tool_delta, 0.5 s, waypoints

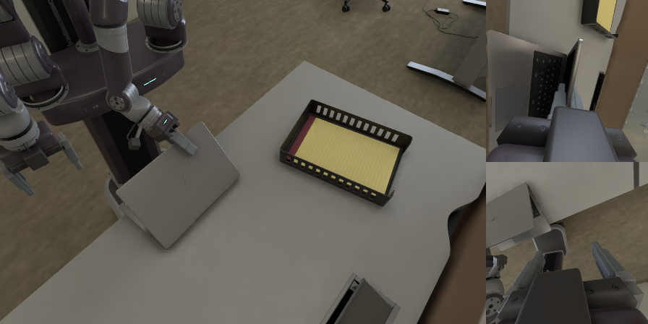R -404 592 396, 0 100 0, -78 0 -63, 94. L -145 733 574, 71 66 -26, 52 -74 -43, 10. Camera 859, 0 81 59, 100 0 0

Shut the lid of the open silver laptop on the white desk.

R500500500500500500500 L501491505496502499495
